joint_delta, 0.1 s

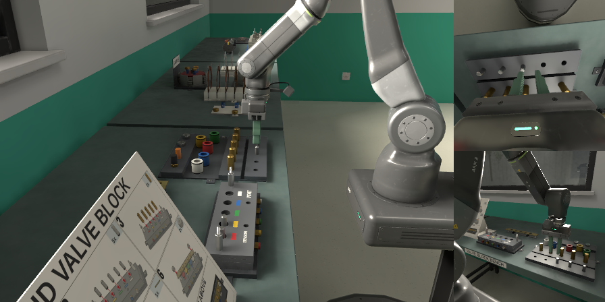R joints 16 31 103 1 46 -16, 430 -174 896, 0 1 -100, 1 100 1, 24. Torso joints 432. Base. Camera 413 902 1316, 9 -91 -40, -100 -9 -1

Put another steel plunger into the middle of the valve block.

R520516496495487484500 B500500500
